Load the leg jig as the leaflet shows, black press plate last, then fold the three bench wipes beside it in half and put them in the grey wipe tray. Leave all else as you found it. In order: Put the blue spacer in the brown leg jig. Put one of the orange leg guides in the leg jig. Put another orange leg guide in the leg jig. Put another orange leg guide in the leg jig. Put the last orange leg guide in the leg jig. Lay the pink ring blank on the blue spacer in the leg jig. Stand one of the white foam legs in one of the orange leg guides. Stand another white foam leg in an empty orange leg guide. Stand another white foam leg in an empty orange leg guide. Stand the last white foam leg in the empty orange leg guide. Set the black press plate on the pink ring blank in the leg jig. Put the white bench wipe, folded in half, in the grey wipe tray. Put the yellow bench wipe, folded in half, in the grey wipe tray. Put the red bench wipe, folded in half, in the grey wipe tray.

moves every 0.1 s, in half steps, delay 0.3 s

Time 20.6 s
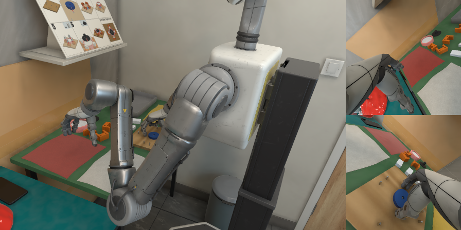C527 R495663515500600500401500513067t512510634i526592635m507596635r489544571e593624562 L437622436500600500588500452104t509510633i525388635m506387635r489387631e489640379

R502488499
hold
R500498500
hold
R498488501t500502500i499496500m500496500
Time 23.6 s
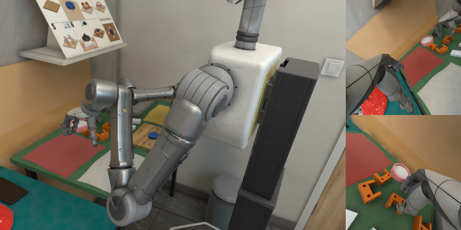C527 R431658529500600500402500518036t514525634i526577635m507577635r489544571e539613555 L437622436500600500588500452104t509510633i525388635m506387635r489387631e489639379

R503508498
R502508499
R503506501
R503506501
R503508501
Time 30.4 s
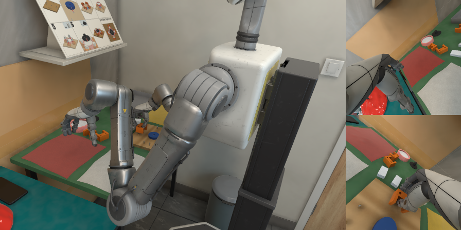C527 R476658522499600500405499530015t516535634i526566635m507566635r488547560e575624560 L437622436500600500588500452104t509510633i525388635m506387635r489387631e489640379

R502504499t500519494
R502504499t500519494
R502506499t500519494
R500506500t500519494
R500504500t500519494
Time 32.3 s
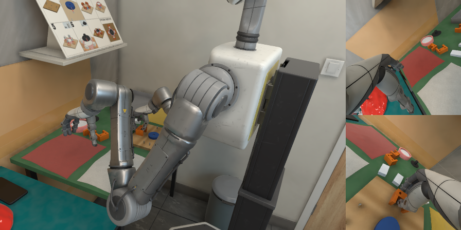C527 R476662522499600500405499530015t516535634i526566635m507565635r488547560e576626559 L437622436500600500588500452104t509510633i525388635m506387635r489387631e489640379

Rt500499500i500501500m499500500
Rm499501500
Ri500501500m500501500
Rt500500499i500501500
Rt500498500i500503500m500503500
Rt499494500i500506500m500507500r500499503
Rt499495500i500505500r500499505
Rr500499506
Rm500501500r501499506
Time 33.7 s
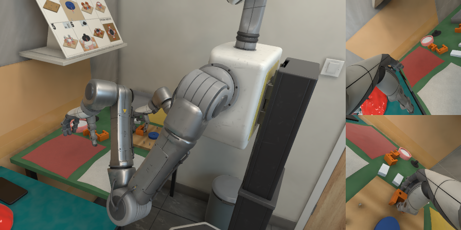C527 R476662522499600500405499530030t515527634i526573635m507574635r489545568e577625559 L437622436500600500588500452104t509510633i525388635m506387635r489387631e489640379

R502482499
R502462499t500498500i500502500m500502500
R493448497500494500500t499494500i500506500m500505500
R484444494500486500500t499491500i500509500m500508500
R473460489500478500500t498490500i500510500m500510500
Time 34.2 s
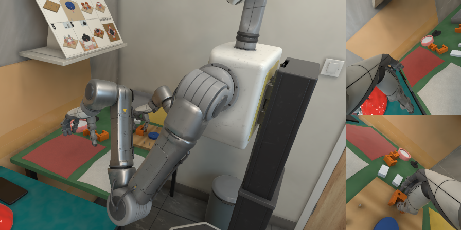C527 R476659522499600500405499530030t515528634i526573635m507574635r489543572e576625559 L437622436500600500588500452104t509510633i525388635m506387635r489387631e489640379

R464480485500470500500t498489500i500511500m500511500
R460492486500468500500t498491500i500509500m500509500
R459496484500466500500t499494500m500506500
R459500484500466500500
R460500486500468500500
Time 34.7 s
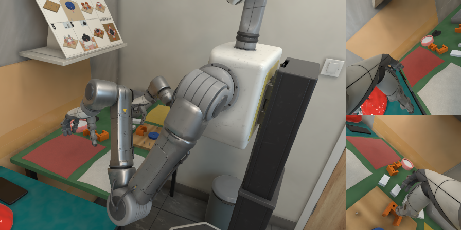C527 R469649520499600500401499512057t513514634i526588635m507588635r489543572e568619564 L437622436500600500588500452104t509510633i525388635m506387635r489387631e489640379

R461500485498468501500
R460498483498466501500e460466512
R459500484498466501500e454464511
R459500484500466500500
R461500485500468500500
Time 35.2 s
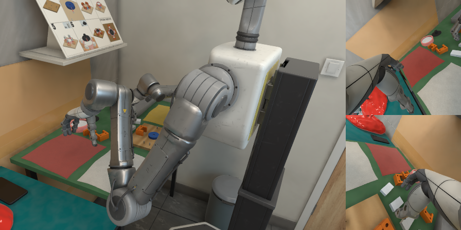C527 R458650516500600500402500481065t512510634i526591635m507592635r489543572e558612567 L437622436500600500588500452104t509510633i525388635m506387635r489387631e489640379

R461500485498468501500
R459500484498466501500
R459498484500466500500
R460498486500468500500
R460500483499468503500
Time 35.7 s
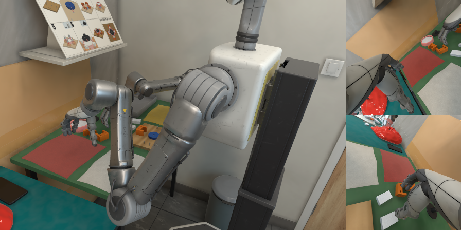C527 R446650511500600500413500451065t512510634i526591635m507592635r489543572e545603568 L437622436500600500588500452104t509510633i525388635m506387635r489387631e488640379

R461514485499468503500
R464530485500470500500
R477546491500482500500
R492556495
R501550502
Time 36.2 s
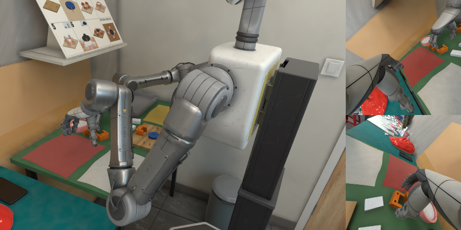C527 R435653507500600500432500427065t512510634i526591635m507592635r489543572e531595564 L437622436500600500588500452104t509510633i525388635m506387635r489387631e488640379

R504536502
R503518501
hold
R502498499500498500500
hold
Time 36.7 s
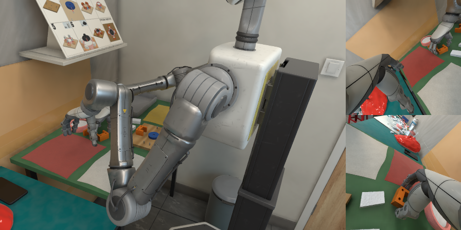C527 R432665507500600500436500423065t512510634i526591635m507592635r489543572e527599558 L437622436500600500588500452104t509510633i525388635m506387635r489387631e488640379

hold
Rt500503500i500498500m500499500
Rt501506500i500495500m500495500
Rt501506500i500495500
Rt501505500i500495500m500495500
Rt501504500i500495500m500495500
Rt501503500i500495500m500495500
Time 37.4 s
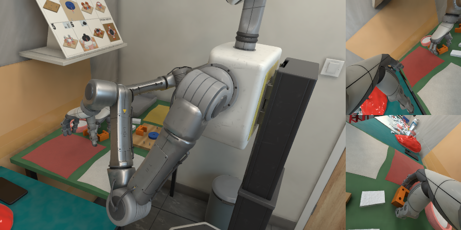C527 R432665507500600500437500423060t512513634i526589635m507590635r489543572e527599558 L437622436500600500588500452104t509510633i525388635m506387635r489387631e489640379

Rt500499500i500495500m500495500
Rt500502500i499499500m500499500
Rt501511499i499496500m500497499r500500498
Rt502519497i499494499m500494498r500500497
Rt502521496i499491498m500491497r500500497
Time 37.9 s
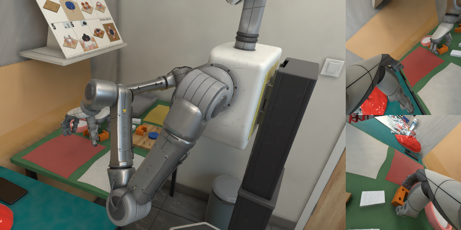C527 R432665507500600500437500423050t513517634i526583636m507583636r489543572e527599558 L437622435500600500588500452104t509510633i525388635m506387635r489387631e489640379

Rt501521496i499488498m500489497r500500497
Rt501520496r500500497
Rt501520496r500500497
Rt501521496r500500497
Rt501521496i499489498r500501497
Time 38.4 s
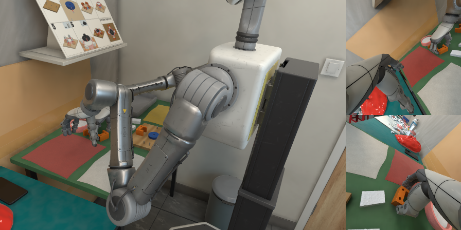C527 R432665507500600500437500423047t513519634i525582635m507582635r489544568e527599558 L437622436500600500588500452104t509510633i525388635m506387635r489387631e488640379

Rt501521496r500501497
R503496501t501521496r500501497
R503480501t501521496r500501498
R504458499t501521496m499490498r500501498
R509438499t501521496r500502499
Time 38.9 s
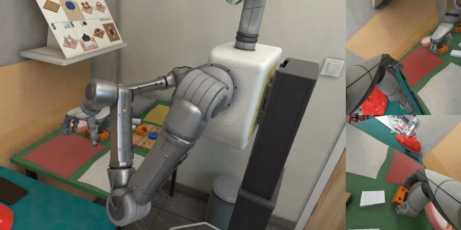C527 R432665507500600500437500423047t513519634i526582635m507582635r489544563e527599558 L437622436500600500588500452104t509510633i525388635m506387635r489387631e489640379

R516428499t501521496
R545444504500494500500t501521496e524472537
R576468503500490500500t501521496e544482545
R594486505499488498500t501521496
R599498505499488498500t501521496
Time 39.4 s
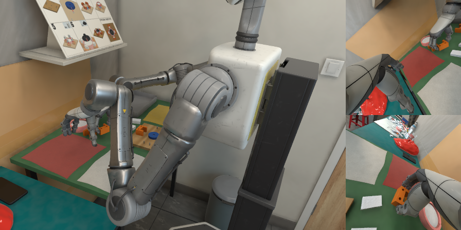C527 R434654507500600500437500423047t513519634i526582635m507582635r489547560e528594562 L437622435500600500588500452104t509510633i525388635m506387635r489387631e489640379

R599500505499488498500t501521496
R599502505498486497500t501521496
R599502505498486497500t501521496
R599500505499488498500t501521496
R599500505501488497500t501521496
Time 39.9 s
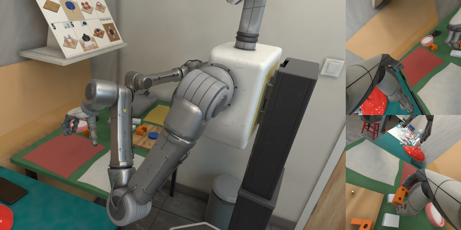C527 R457649508499600500445500417047t513519634i526582635m507582635r489547560e544592574 L437622436500600500588500452104t509510633i525388635m506387635r489387631e489640379

R599502502501488497500t501521496
R599502502499486498500t501521496
R599500505498486497500t501521496
R597500506499488496500t501521496
R595504503501488497500t500521496
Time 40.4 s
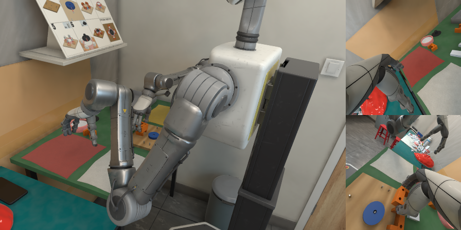C527 R483649509500600500455500411047t513519634i526582635m507582635r489547560e563590583 L437622436500600500588500452104t509510633i525388635m506387635r489387631e489640379

R580514502499490498500t500521496
R560526501499492498500t500521496
R533532500t500521496
R513532498t500521496
R503520498t500521496
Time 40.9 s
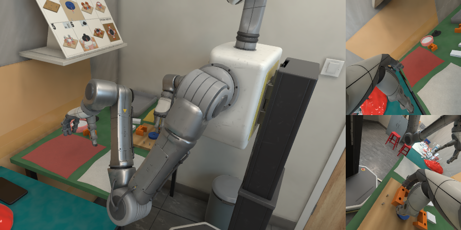C527 R508651510500600500465500406047t513519634i526582635m507582635r489547560e582585587 L437622436500600500588500452104t509510633i525388635m506387635r489387631e489640379

Rt500521496
Rt500521496
Rt500521496
Rt500521496
Rt500521496
Rt500521496
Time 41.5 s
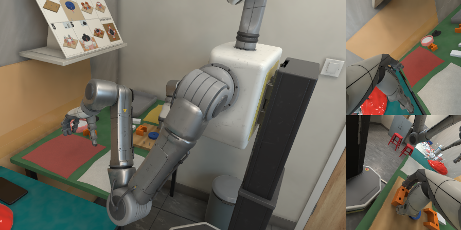C527 R512657511501600499467500406047t513519634i526582635m507582635r489547560e585587586 L437622436500600500588500452104t509510633i525388635m506387635r489387631e489640379

Rt500521496
R501500497t500521496
Rt500521496
R501502497t500521496
R501504497500498500500t500521496
R501506497t500521496
R501506497t500521496
R501504497t500521496
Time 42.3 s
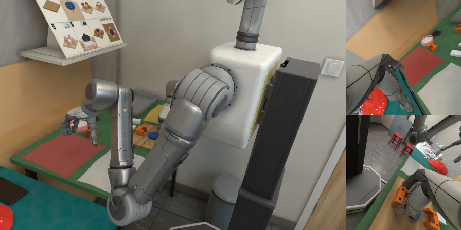C527 R512658510501600499467500406047t513519634i526582635m507582635r489547560e585588586 L437622436500600500588500452104t509510633i525388635m506387635r489387631e489640379

R502504499t500521496
R502506499t499521496
R501506497t499521496
R501504497t499521496
R502504499t499521496
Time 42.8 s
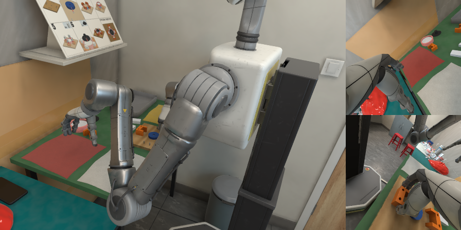C527 R512659510501600499467500405047t513519634i526582635m507582635r489547560e585589586 L437622436500600500588500452104t509510633i525388635m506387635r489387631e489640379

R502506499t499521496
Rt499521496
R501502497t499521496
R502502499t499521496
R502502499t499521496
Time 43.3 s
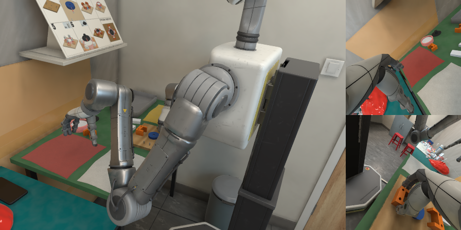C527 R512661510501600499467500405047t513519634i526582635m507582635r489547560e585590585 L437622436500600500588500452104t509510633i525388635m506387635r489387631e489640379

R502502499t499521496
R502504499t499521496
Rt499521496
R502498499t499521496
Rt499521496
Rt499521496
Rt499521496i500490499
Rt499521496
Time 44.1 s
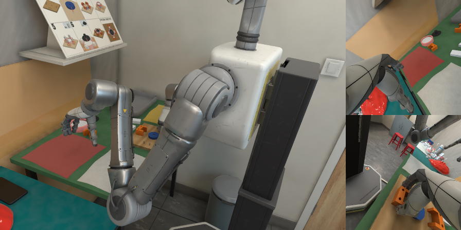C527 R512662510501600500467500405047t513519634i526582635m507582635r489547560e585590585 L437622436500600500588500452104t509510633i525388635m506387635r489387631e489640379

Rt499521496
Rt499514498i499493499m500493499
Rt500503500i500498500m500498500
Rt500499500i500501500m500501500
hold
Rt500500499i500501500m500501500
Rt500499500i500501500m500501500
Rt499497500i500504500m500504500
Rt499494500i499506500m500506500r500498504
Rt499496500m500504500r500499506
Rt500498500i499502500r500499506
Rr500499506
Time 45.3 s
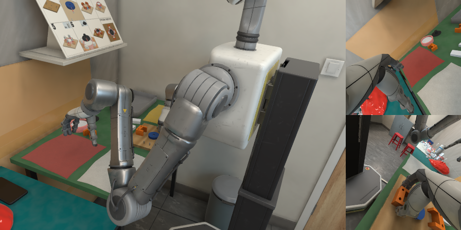C527 R512662510501600499467500405053t513516634i527585636m507585636r489547560e585590585 L437622436500600500588500452104t509510633i525388635m506387635r489387631e489640379

hold
Rr500498503
Rr500499502
hold
R502494499
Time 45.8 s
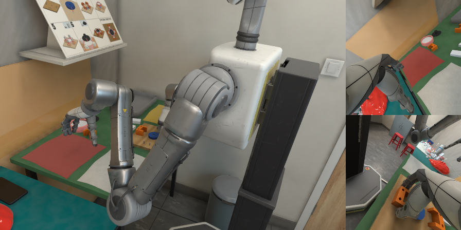C527 R512662510501600499467500405061t512512634i525589636m507589636r489544569e585590585 L437622436500600500588500452104t509510633i525388635m506387635r489387631e489640379

R502476499
R499458498
R491446504
R477444515
R453464531
R435486543500498500500
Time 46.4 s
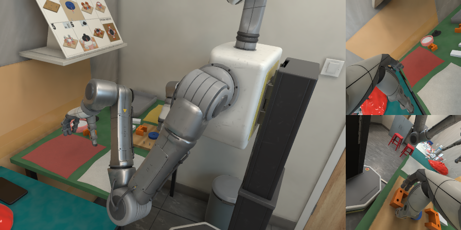C527 R512657510501600499467500406061t512512634i525589636m507589636r489543571e585588586 L437622436500600500588500452104t509510633i525388635m506387635r489387631e489640379

R428496547
R426498548
R428500547501498502500
R430498546
R428498547
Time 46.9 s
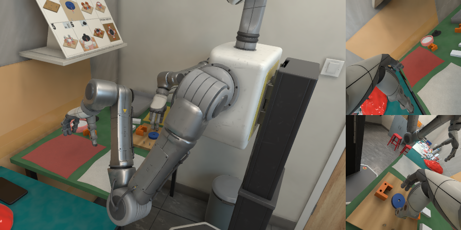C527 R498649519501600499468500405061t512512634i525589636m507589636r489543571e576581588 L437622436500600500588500452104t509510633i525388635m506387635r489387631e488640379

R428498547502498499500
R428498547
R428498547501498502500
R430498546
R430498546
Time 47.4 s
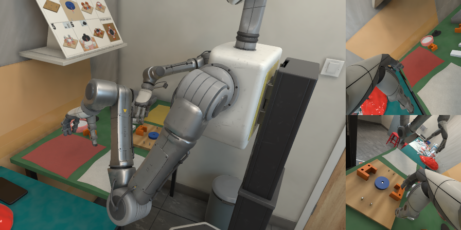C527 R478650533501600499470500405061t512512634i525589636m507589636r489543571e563581586 L437622436500600500588500452104t509510633i525388635m506387635r489387631e489640379

R428498547503500501500e432496473
R428500547504498502500e424492468
R428502547
R436510542
R458528527
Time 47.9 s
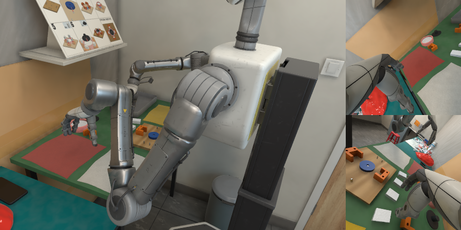C527 R458650546501600499471499404061t512512634i525589636m507589636r489543571e546581580 L437622436500600500588500452104t509510633i525388635m506387635r489387631e489640379

R480542513503500501500
R494540506
R501530502
hold
R503502498
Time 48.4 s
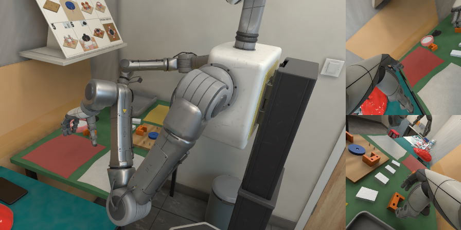C527 R444656555501600499472499404061t512512634i525589636m507589636r489543571e531583570 L437622436500600500588500452104t509510633i525388635m506387635r489387631e489640379

hold
hold
R502500499
R502504499
R502506499
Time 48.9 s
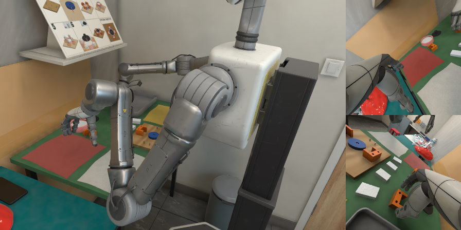C527 R444660556500600500472500404061t512512634i525589636m507589636r489543571e530585569 L437622436500600500588500452104t509510633i525388635m506387635r489387631e489640379

R502506499
R503506498
R503506498
R502506499
R502506499
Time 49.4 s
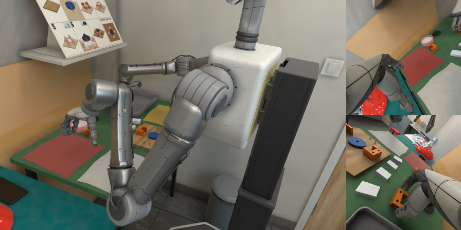C527 R444662556500600500472500404061t512512634i525589636m507589636r489543571e529586568 L437622436500600500588500452104t509510633i525388635m506387635r489387631e489640379

R502508499
R502506499
R502504499
hold
R503500498
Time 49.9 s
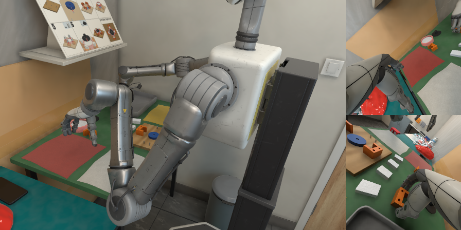C527 R444664556500600500472500404061t512512634i525589636m507589636r489543571e529587567 L437622436500600500588500452104t509510633i525388635m506387635r489387631e489640379

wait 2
Rt500503500i500498500m500497500
Rt501505500i500496500m500495500
Rt501505500i500496500m500495500
Rt501504500i500495500m500494500
Rt501504500i500495500m500494500
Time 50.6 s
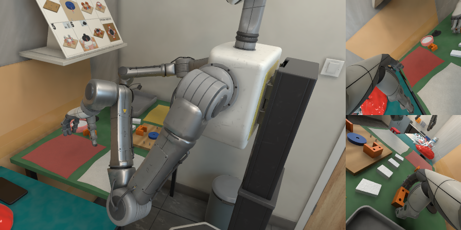C527 R444665556500600500472500404060t512512634i525589636m507589636r489543571e529588567 L437622436500600500588500452104t509510633i525388635m506387635r489387631e489640379

Rt500499500i500494500m500498500
Ri500494499m500500499
Rt500506499i500497499m500496498
Rt501516498i500496499m500493498r500500497
Rt502523496i499493499m499490498
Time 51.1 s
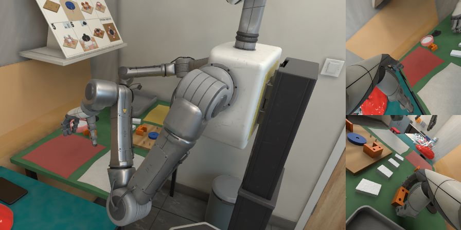C527 R444665556500600500472500404050t513516634i525582636m507582636r489543571e529588567 L437622436500600500588500452104t509510633i525388635m506387635r489387631e489640379

Rt502522497i499491499r500500497
Rt502521496i499490498m499488497r500500497
Rt501520496i499489498r500500497
Rt501520496m500488497r500500497
Rt501521496r500501497
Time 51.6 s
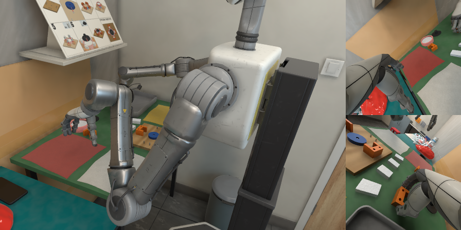C527 R444665556500600500472500404047t513518634i526581636m507581635r489543568e529588567 L437622436500600500588500452104t509510633i525388635m506387635r489387631e489640379

Rt501521496m500489497r500501497
Rt501521496r500501497
R503490501t501521496
R503474501t501521496r500501498
R503454498t501521496
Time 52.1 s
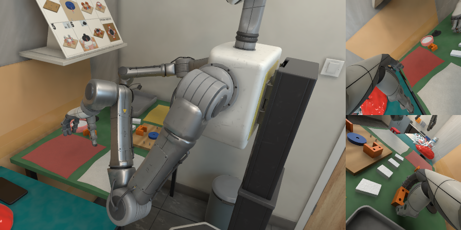C527 R444665556500600500472500404047t513518634i526581635m507581635r489544563e529588567 L437622436500600500588500452104t509510633i525388635m506387635r489387631e489640379

R507434493500504500500t501521496r500502499e515468526
R512432485500510500500t501521496e526466533
R521450474500520500500t501521496
R531472463500530500500t501521496
R536488460498534501500t501521496
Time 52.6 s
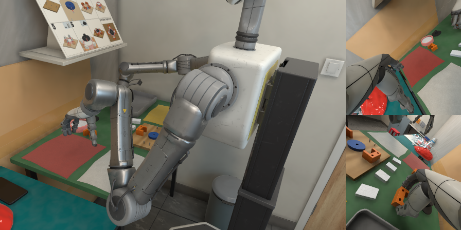C527 R444656555500600501471501404047t513518634i526581635m507581635r489546560e532584571 L437622436500600500588500452104t509510633i525388635m506387635r489387631e489640379

R536496460498534501500t501521496
R535500458498532501500t501521496
R534498456498532501500t501521496i499490498
R535500458498534501500t501521496e539500515
R535498458498534501500t501521496e535506510
